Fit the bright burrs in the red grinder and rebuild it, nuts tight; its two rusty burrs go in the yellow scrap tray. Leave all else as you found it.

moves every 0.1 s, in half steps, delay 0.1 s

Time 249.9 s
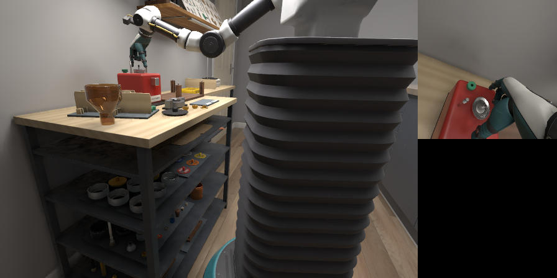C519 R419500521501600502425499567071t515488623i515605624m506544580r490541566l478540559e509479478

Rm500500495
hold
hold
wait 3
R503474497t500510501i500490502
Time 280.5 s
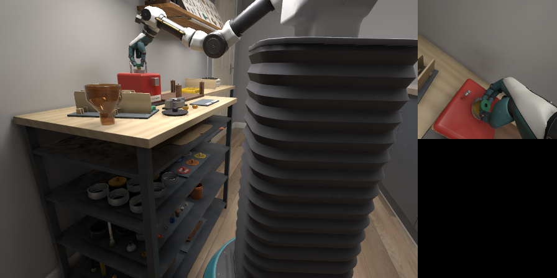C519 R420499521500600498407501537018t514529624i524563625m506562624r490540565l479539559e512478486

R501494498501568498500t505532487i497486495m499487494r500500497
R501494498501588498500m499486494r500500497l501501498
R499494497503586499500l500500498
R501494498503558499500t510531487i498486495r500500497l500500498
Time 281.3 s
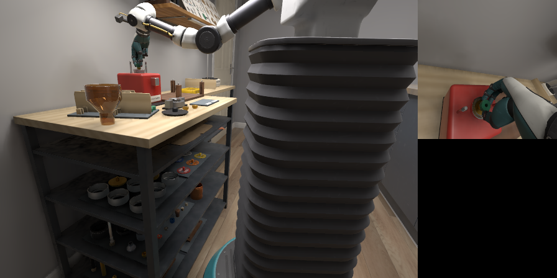C519 R420499521500600499446501584016t509531624i524562625m506562624r491540558l479540554e505475475

Rt506515496i498494498m500494498r499500500l500500499
R501492498t499500500i500499500m500501500r500499501l500499501
Rt499498500i500502500m500502500
Rt500497500i500504500m500504500
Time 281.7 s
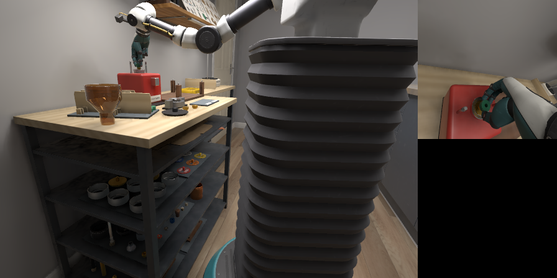C519 R419499521500600499446501584019t509529624i524562625m506563625r490540558l478540553e505475475

Rt502490500i500511500m500511500r500500502l501500502
Rt505476499i500523500m500523500l500500503
Rt505467500i500532501m500531501r500501504l500500503
Rt504472500m500527501r500500504l500500503
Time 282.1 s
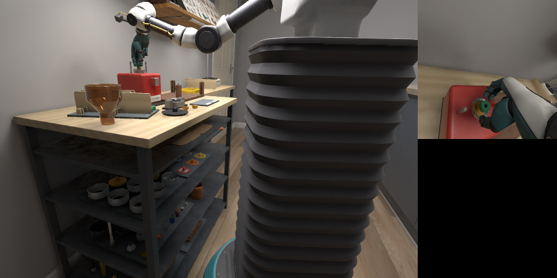C519 R419498521500600499446501584051t512513624i524579625m506579625r491540560l478540556e505475475

Rt502485500i500516500m500516500r500500503
Rr500500502l500500502
Rt501500500r500500502
Ri499500500
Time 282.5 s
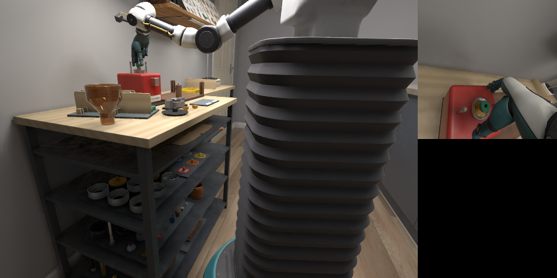C519 R419498521500600499446501584094t515492624i524601626m506601625r491540564l478540559e505475475

Rr499500502l501499501
hold
R503486497
R503468497
R516452491499494502500
R539448482500486500500
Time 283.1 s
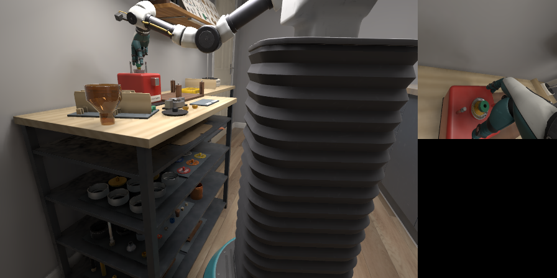C519 R419496521500600499446501584094t515492624i523601626m506601625r490540566l479539560e504474475

R565462473502476501500
R583486465502470501500
R592510457500466500500
R597526457501462498500
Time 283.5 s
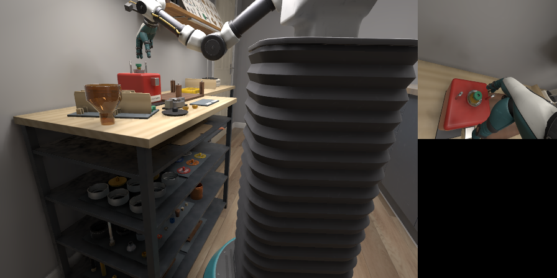C519 R430490517499600500435500576094t515492624i523601626m506601625r490540566l479539560e512483478

R594536458501462498500
R592544459501464498500
R587554460498466499500
R580564461498470499500
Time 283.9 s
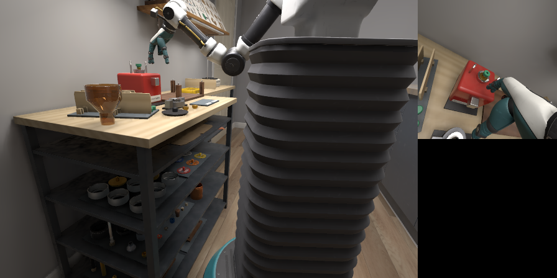C519 R449496509500600501418499557094t515492624i523601626m506601625r490540566l479539560e533495486

R570576466498474499500
R555586473500478500500
R537594482500486500500
R519602488500492500500
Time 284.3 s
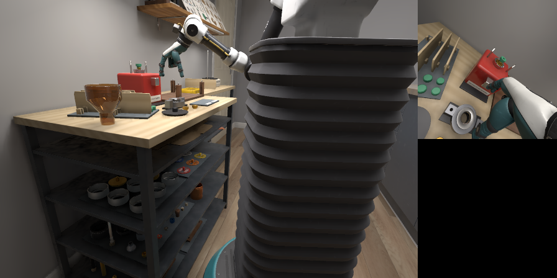C519 R463511503499600501409499541094t515492624i523601626m506601625r490540566l479539560e556500493

R507592494
R501572496
R501544498
R500518500
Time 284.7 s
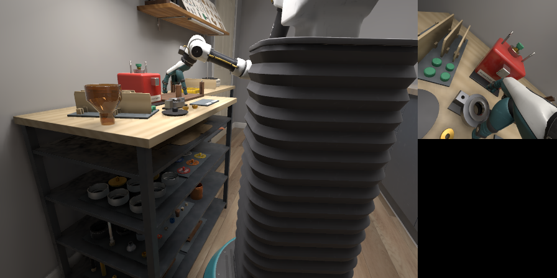C519 R465530502500600500407500538094t515492624i523601626m506601625r490540566l479539560e565504488

R501502498500500500500
hold
R499496497
R499500497
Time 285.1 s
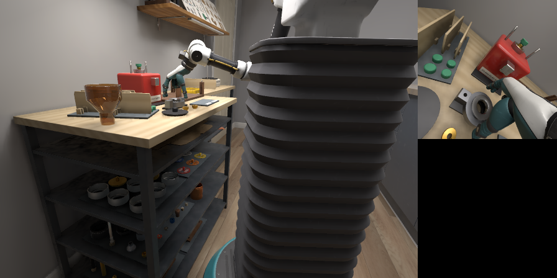C519 R466532502500600500407500538094t515492624i523601626m506601625r490540566l479539560e566505487

R496516499
R496532499
R496534499
R501524498
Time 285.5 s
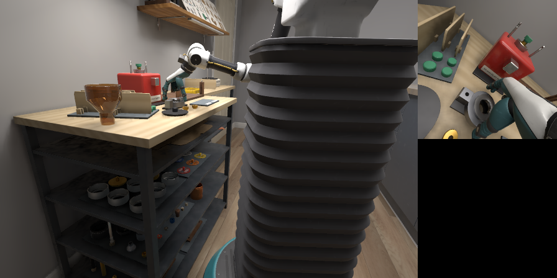C519 R465537502500600500407500538094t515492624i523601626m506601625r490540566l479539560e566505485

R501512498500500500500
hold
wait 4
R498496499
hold
